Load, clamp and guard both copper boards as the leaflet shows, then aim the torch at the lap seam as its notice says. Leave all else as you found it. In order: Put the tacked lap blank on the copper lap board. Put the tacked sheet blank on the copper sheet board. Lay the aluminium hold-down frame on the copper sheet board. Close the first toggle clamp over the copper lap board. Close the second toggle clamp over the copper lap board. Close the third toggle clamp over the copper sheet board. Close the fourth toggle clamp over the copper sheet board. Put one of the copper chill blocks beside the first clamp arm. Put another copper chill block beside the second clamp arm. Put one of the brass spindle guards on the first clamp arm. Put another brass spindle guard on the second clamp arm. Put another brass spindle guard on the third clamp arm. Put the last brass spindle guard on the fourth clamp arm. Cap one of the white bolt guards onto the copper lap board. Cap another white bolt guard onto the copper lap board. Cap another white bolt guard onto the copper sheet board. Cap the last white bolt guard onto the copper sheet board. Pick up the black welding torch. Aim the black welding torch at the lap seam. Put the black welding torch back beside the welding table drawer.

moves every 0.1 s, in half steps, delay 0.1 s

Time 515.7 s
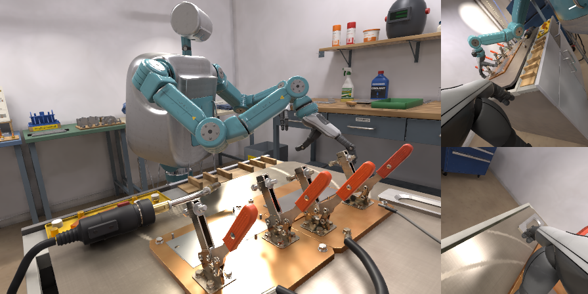C514 R574559446492599507575510435096t515464607i521629608m504630609e493538450 L572557570497598483516517597096t515512623i521394624m504394625e528533645

R536522454496500498500e509474478
R549530434496502494500
R556534427494502492500
R560534423494502492500
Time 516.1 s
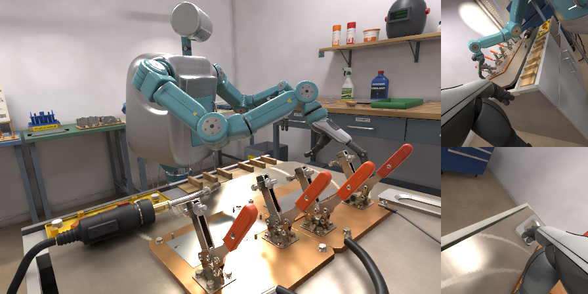C514 R581563437494600505575508434096t515464607i521629608m504630609e495533447 L572557570497598483516517597096t515512623i521394624m504394625e528533645

R560534425494502494500
R549528438494502494500
R534520456494502494500
R517510475
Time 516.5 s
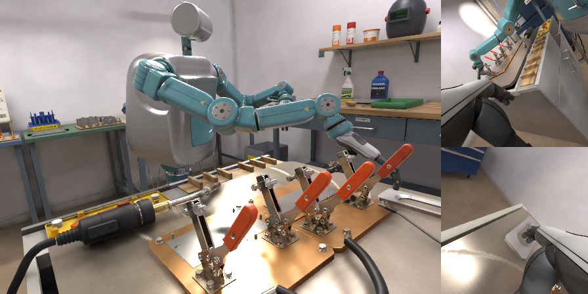C514 R592570422497600502574503433096t515464607i521629608m504630609e503522450 L572557570497598483516517597096t515512623i521394624m504394625e528533645

hold
hold
hold
hold
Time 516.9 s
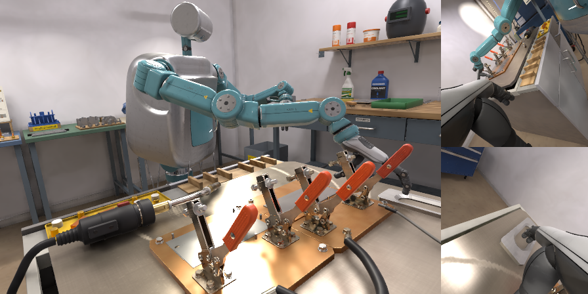C514 R595571419499600500574501432096t515464607i521629608m504630609e506519452 L572557570497598483516517597096t515512623i521394624m504394625e528533645

R502500500e500492494
Re499486488
Re497486484
Re497486486
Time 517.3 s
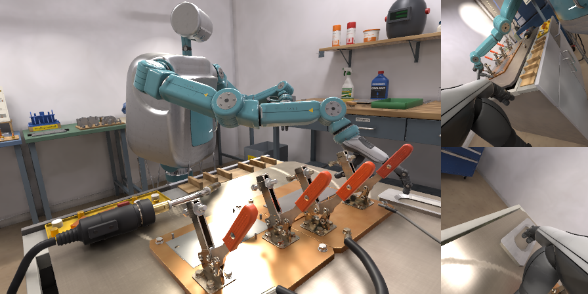C514 R595571419499600500574500432096t515464607i521629608m504630609e506517450 L572557570497598483516517597096t515512623i521394624m504394625e528533644

Re499484486
R500500500e499482488
Re498482490
Re500482492
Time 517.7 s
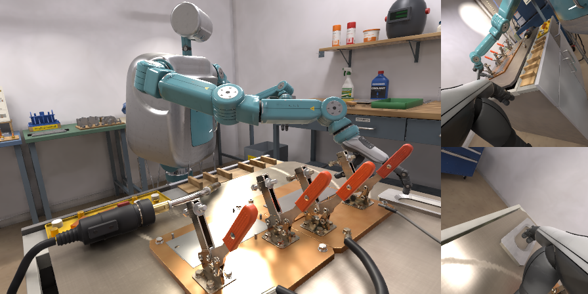C514 R595571419499600500574500432096t515464607i521629608m504630609e505514447 L572557570497598483516517597096t515512623i521394624m504394625e528533644

Re500482492
Re500482492
Re502480494
Re502480496
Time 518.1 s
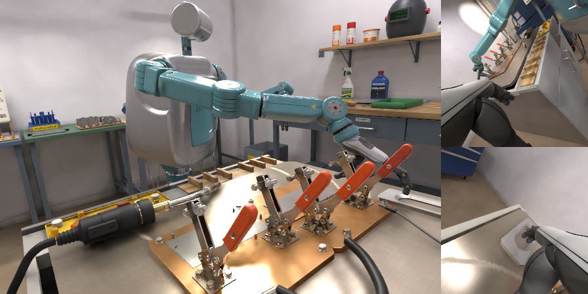C514 R595571419499600500573500432096t515464607i521629608m504630609e506510446 L572558570497598483516517597096t515512623i521394624m504394625e528533644

Re504480498
Re504482500
R500506500
R500516502
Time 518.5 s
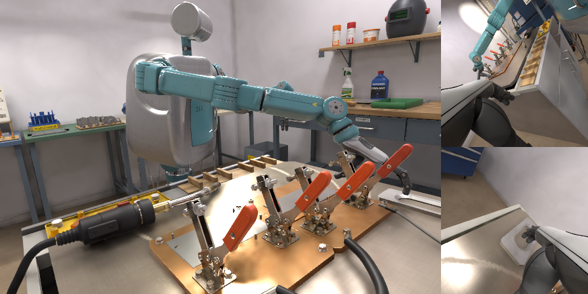C514 R595571419499600500574500432096t515464607i521629608m504630609e506506445 L572557570497598483516517597096t515512623i521394624m504394625e528533645

R500524502
R500526502
R496518508
R487508519e483488469
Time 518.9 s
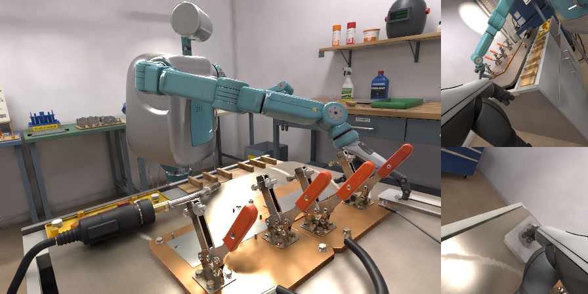C514 R595575419499600500574501432096t515464607i521629608m504630609e507509448 L572557570497598483516517597096t515512623i521394624m504394625e528533644

R477500529500500502500 L498500500
R468498539502500502500
R464498548504498502500i500498501
R457498556
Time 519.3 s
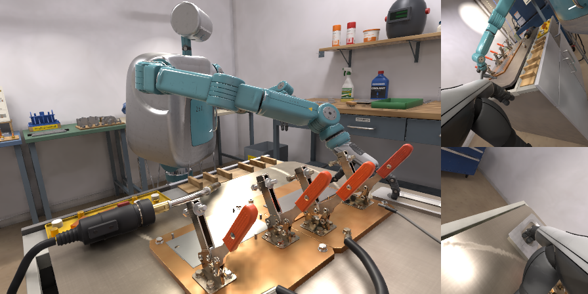C514 R591576424499600500574501432096t515464607i521630607m504630609e503505440 L572557570497598483516518597096t515512623i521394624m504394625e528533645

R453498562504498504500i501498502
R453498564
R453498562504498504500i501498502e485484481
R453498562e489484485
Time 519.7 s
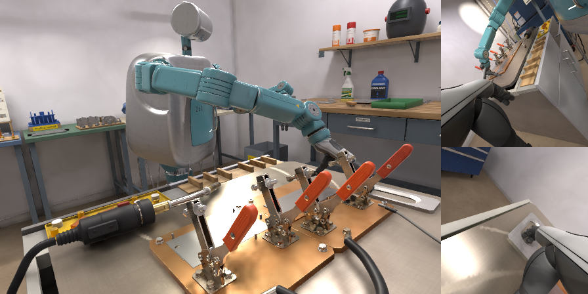C514 R582576436498600502574503433096t515464607i521630607m504630609e497502432 L572557570497598483516518597096t515512623i521394624m504394625e528533645

R453498562504498504500e492490490
R453500562504496504500i500498501e494494492
R453500562i500498501
R453500562502498504500
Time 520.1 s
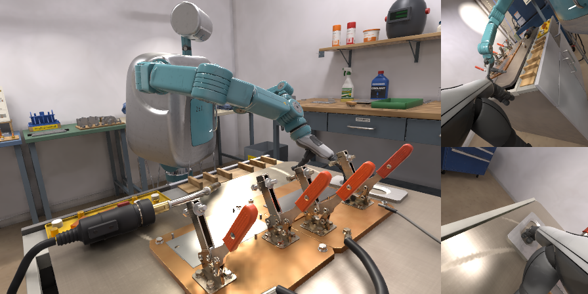C514 R571575451496600504575506434096t515464607i522629608m504630609e495500429 L572558570497598483516518597096t515512623i521394624m504394625e528533645

R453498562
R453500564502500504500i500498501
R453500564
R453500562e512500511
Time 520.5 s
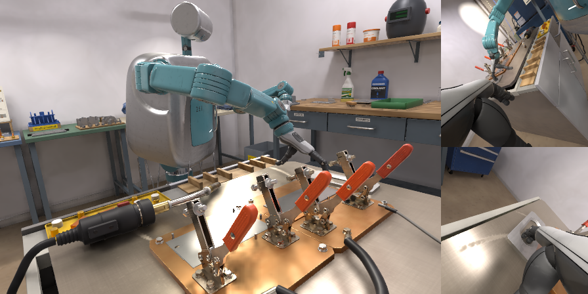C514 R561575464494600505575507435096t515464607i521629608m504630609e495500429 L572557570497598483516517597096t515512623i521394624m504394625e528533645

R453500562502498502500e513498515
R453500562502500504500
R453500562502500504500
R451500560
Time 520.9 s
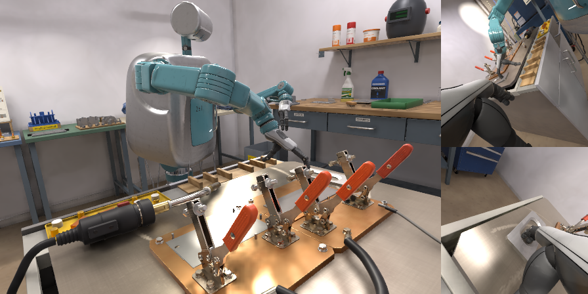C514 R552575476494600505576508435096t515464607i521628608m504630609e497501432 L572557570497598483516517597096t515512623i521394624m504394625e528533645

R446500549502500502500
R436500535502502502500e508500508
R433500513502508502500e502490498
R434498491500512502500i499499501
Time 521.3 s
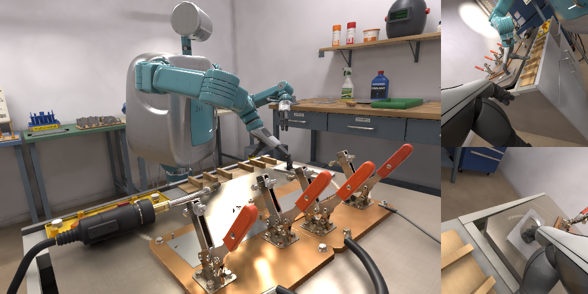C514 R538575488492599507575510435096t515464607i522628608m504630609e500503435 L572558570497598483516517597096t515512623i521394624m504394625e528533645

R437500475500514502500
R442500465500514502500i500501500m500499500
R444502459500514502500i500501499
R444502457500514502500e462500466
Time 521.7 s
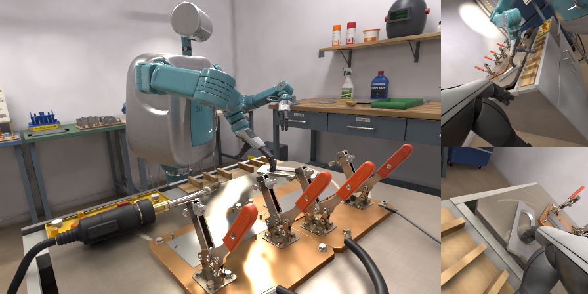C514 R525574484493599508569510428096t515464607i521628609m505630609e495503430 L572557570497598483516518597096t515512623i521394624m504394625e528533645

R448502461500512500500m499499500e463496468
R454500466500512500500
R467492474m498499501
R486480489500504502500m498499501
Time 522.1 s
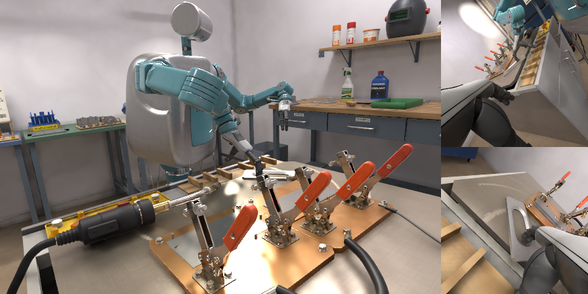C514 R514574476494599508562510422096t515464607i521628608m505630609e487503423 L572557570497598483516518597096t515512623i521394624m504394625e528533645

R502472498
R506474500
R504482500m501500500
hold
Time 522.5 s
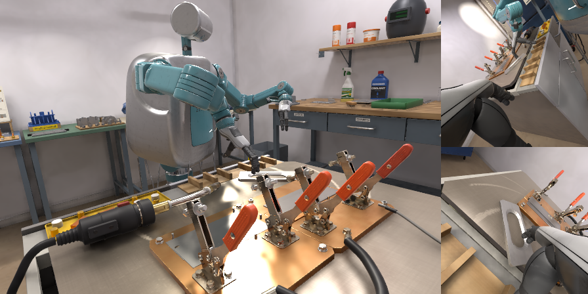C514 R513569474493599508560511421096t515464607i521628608m503629609e485501422 L572558570497598483516518597096t515512623i521394624m504394625e528533645

hold
R502498500500502500500t500501501
R510494492498510498500t500506506i500495505m500494505
R519490485496520498500t500512509i500489509m500489509
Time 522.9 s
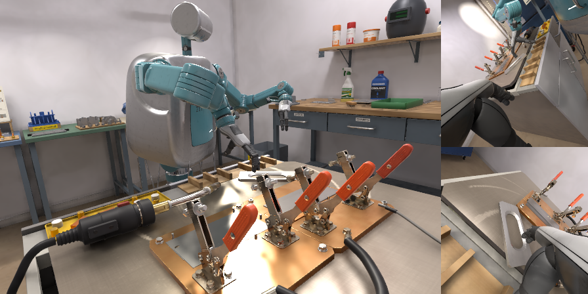C514 R513568474493599508560511421096t515464607i521628608m504629609e486500422 L572558570497598483516517597096t515512623i521394624m504394625e528533645

R525488483496526498500t500512508i500488509m500488509
R527486483496528498500t501509506i500487509m500488509e514490509
R525486481496528498500i500489507m500488507e514488509
R527486481496528498500t500503502i500488507m500488505e515480511
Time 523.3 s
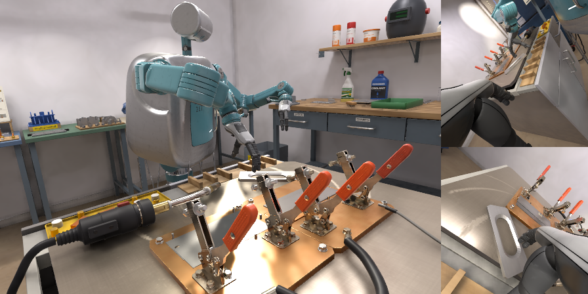C514 R518566471496600507545508411096t515477617i521616618m504616620e487499423 L572557570497598483516517597096t515512623i521394624m504394625e528533645

R527488481496528498500t500503502i500488505m500488503e519474515
R527490481494528498500t500504502i500494502m500496501e517480513
R525492481494526500500t500508504i500498501m500496500e517482513
R523494483496522500500t500509504i500498500m500497500e517476515
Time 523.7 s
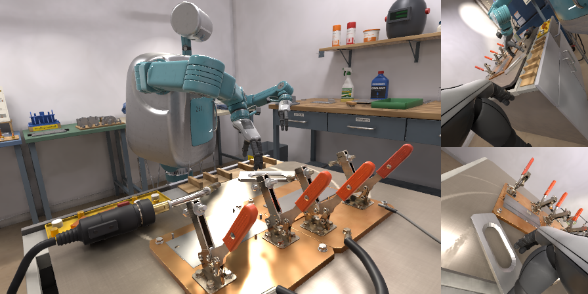C514 R523563466499600504525504403096t515482620i521602625m504602625e491495425 L572557570497598483516517597096t515512623i521394624m504394625e528533645

R521496485496522500500t500503501m500499500e514484511
R521496487496522500500t500504501i500493501m500497500e512494511
R523498485496520500500t500501500i500499500m500499500e513490513
R523500485496520500500t500502501e515480515
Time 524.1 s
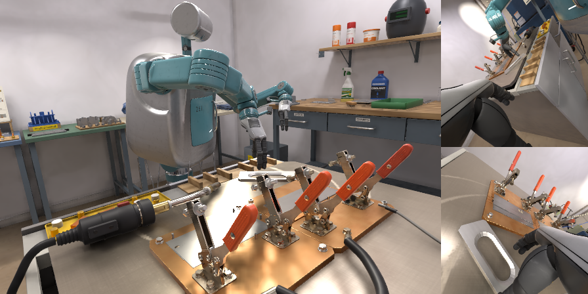C514 R528562463499600501509501400095t515489623i521598626m504600625e494492428 L572557570497598483516517597096t515512623i521394624m504394625e528533645

R523500485496522498500t500504501e513486513
R521500485496522498500e510496508
R519500485496520500500i500501500e511498513
R519500489498516500500e511492513
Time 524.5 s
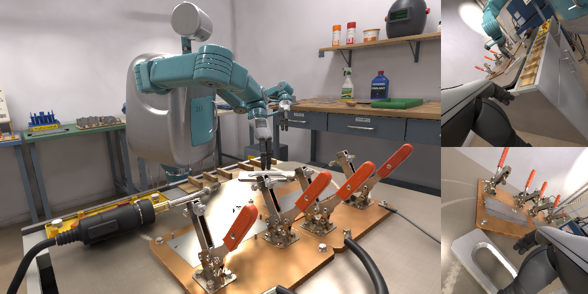C514 R533562460500600499493499400090t515493624i521598626m504599625e497489431 L572558570497598483516517597096t515512623i521394624m504394625e528533645

R512498495498510500500
hold
R500500498
hold
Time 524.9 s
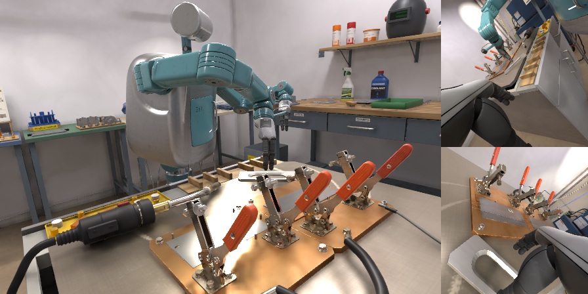C514 R536562458499600497484497401090t515494624i521599626m504599625e499488433 L572558570497598483516517597096t515512623i521394624m504394625e528533645

hold
hold
R500520498
R500540498500502500500
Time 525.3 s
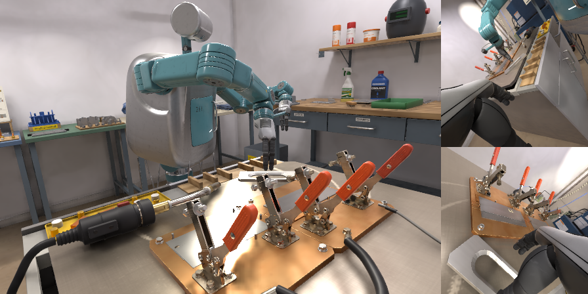C514 R536563458500600497485497401090t515494624i521599626m504599625e498488432 L572557570497598483516517597096t515512623i521394624m504394625e528533645

R502544498
R502536500
R500530500
R498526500
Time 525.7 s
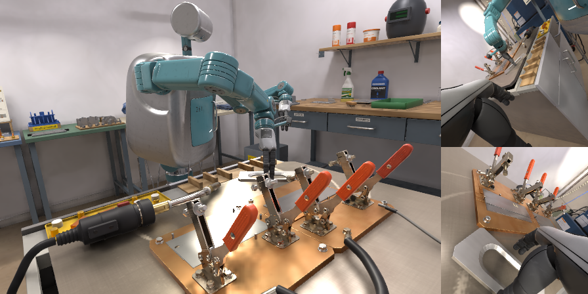C514 R536571458499600497484497401090t515494624i521599626m504599625e499493433 L572557570497598483516517597096t515512623i521394624m504394625e528533645

hold
R498508500
Rt500501500
hold
Rt500504500i500498500m500497500
Rt500509500i500492500m500491500
R500504500t500514501i500489500m500487501
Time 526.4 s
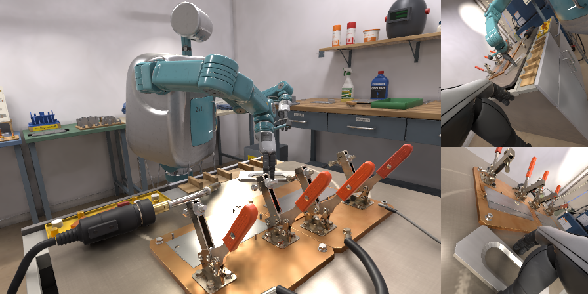C514 R536573457500600498484498401090t515493624i521599626m504599625e499495433 L572558570497598483516517597096t515512623i521394624m504394625e528533645

Rt500515501i500489500m500487501
Rt500515501i500489500m500488500
Rt501506501i500501500m500500499
R498504500t501509501i500498500m500499500
R498494500t501517501i500493500m500497500
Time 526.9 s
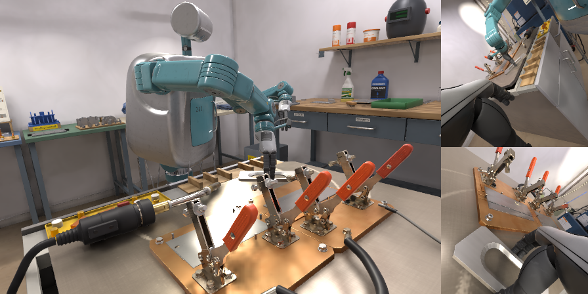C514 R536573457500600498484498401071t514500624i521587626m504587626e499495433 L572557570497598483516518597096t515512623i521394624m504394625e528533645

R498482500t501521500i500488500m500493500
R500470500m500493499e500478500
R500470500e498476498
R500478500m500493499
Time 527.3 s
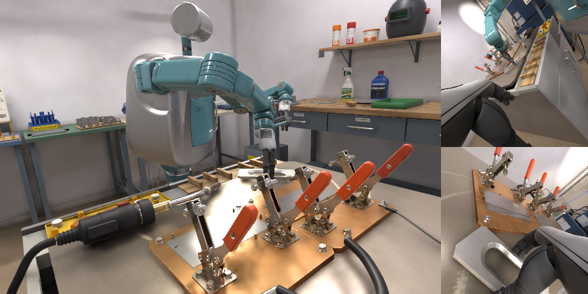C514 R536570457499600498484497401070t515503625i521588626m504588626e499493433 L572557570497598483516517597096t515512623i521394624m504394625e528533645

hold
hold
hold
R481486487500494500500
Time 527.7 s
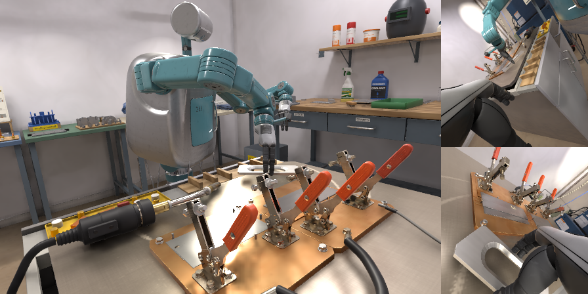C514 R536567457499600497484497401070t515503625i521588626m504588625e499491433 L572557570497598483516517597096t515512623i521394624m504394625e528533645

R461474472500486500500
R450470462502480500500
R446472455502478500500
R443478443500476502500e421474446
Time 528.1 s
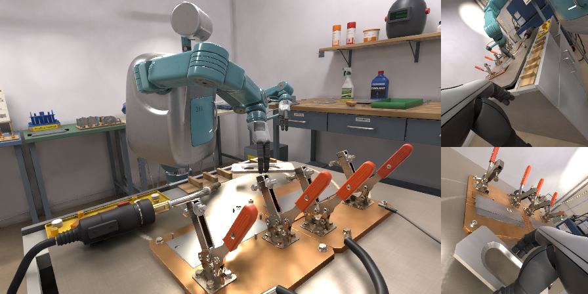C514 R529563452500600498493498400070t515503625i521588626m504588625e492487426 L572557570497598483516518597096t515512623i521394624m504394625e528533645

R439486433500474502500e403480443
R437492427500474500500e387486444 L500500500
R438494425500474500500e370496450
R440494425500472502500e354516459
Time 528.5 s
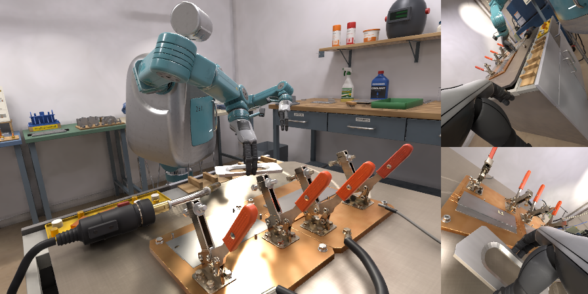C514 R516560439500600498512498401070t515503625i521588626m504588625e471483414 L572558570497598483516518597096t515512623i521394624m504394625e528533645

R442496425500472500500e337536472
R446498425500474500500e334546490
R450498425500476500500e347542511
R452500426498476500500
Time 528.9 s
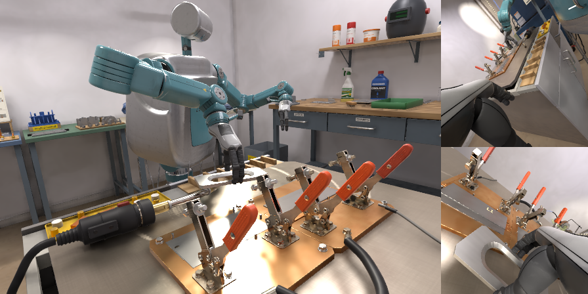C514 R504559423501600499532499405070t515503625i521588626m504588625e438490408 L572557570497598483516518597096t515512623i521394624m504394625e528533645

R456500424498476500500
R458500424500476500500
R460502426500476500500
R467504428498476500500
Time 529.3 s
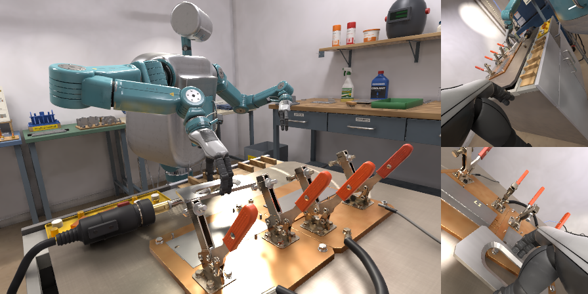C514 R494559406501600499548498412070t515503625i521588626m504588625e411496415 L572557570497598483516518597096t515512623i521394624m504394625e528533645

R479504429498478500500
R495506436
R507508444500496500500
R518508451
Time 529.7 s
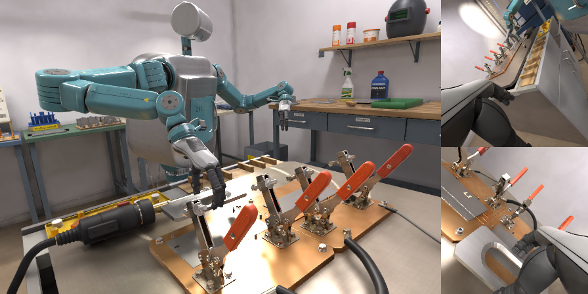C514 R489560393501600498560498420070t515503625i521588626m504588625e403497419 L572557570497598483516518597096t515512623i521394624m504394625e528533645

R524510453
R526510457t500518499
R522508465
R513502481
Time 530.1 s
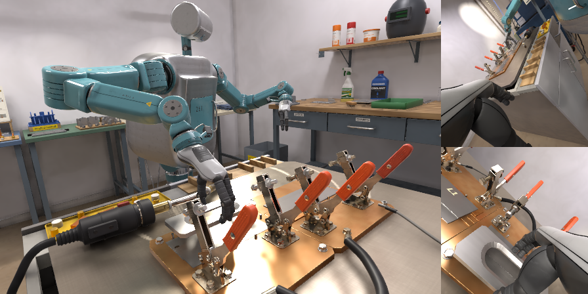C514 R493563382501600499561499421070t515503625i521588626m504588625e409495415 L572557570497598483516517597096t515512623i521394624m504394625e528533645

hold
R500498500
hold
R500502500
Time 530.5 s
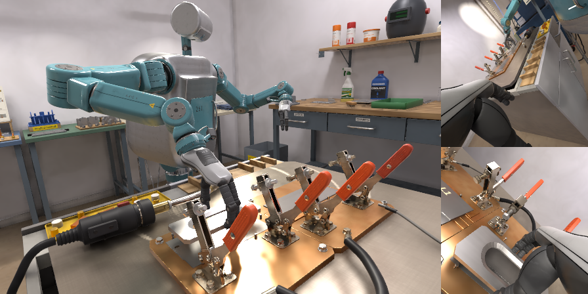C514 R496564378501600498561498421070t515503624i521588626m504588625e412495414 L572557570497598483516517597096t515512623i521394624m504394625e528533645

R500512496498500498500
R502524492494502496500
R502526494
R500520498
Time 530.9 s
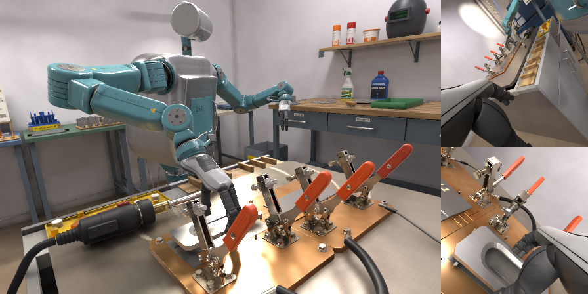C514 R496567377502600496560495420070t515503624i521588626m504588625e412495414 L572557570497598483516517597096t515512623i521394624m504394625e528533645

R500510500
hold
hold
Rt500514500i500491500m500495499
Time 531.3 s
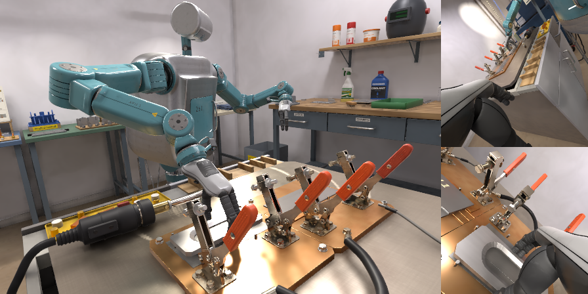C514 R496569377503600496560495420070t514503624i521588626m504588625e414495414 L572557570497598483516517597096t515512623i521394624m504394625e528533645

R500502500t500505500i500497500m500498500
Rt500499500i500501500m500501500
Rt500499500i500501500m500501500
Rt500498500i500502500m500502500
Rt500498500i500502500m500502500
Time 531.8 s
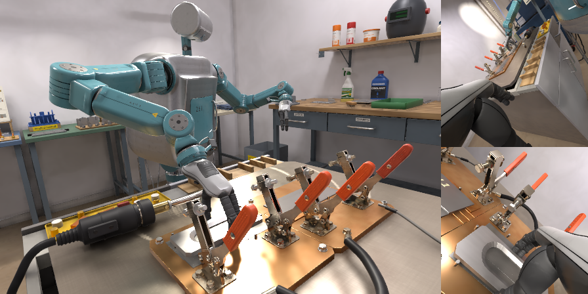C514 R496569377502600496560495420073t514501624i521589626m504590626e414495413 L572558570497598483516517597096t515512623i521394624m504394625e528533645

Rt500495500i500506500m500506500
Rt501494500i500508500m500509500
Rm500507500
Ri500503500
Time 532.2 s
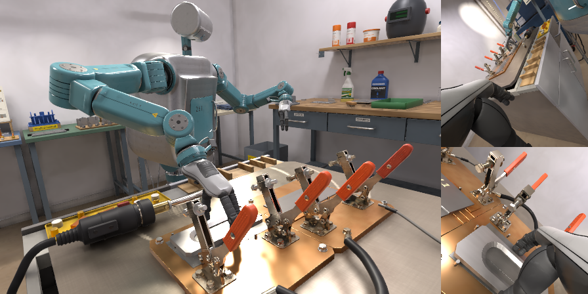C514 R496569377503600496560495420087t515495624i521597626m504598626e414495413 L572557570497598483516517597096t515512623i521394624m504394625e528533645

hold
hold
R496474502
R492446508502500500500
R483424519504498502500e461508520
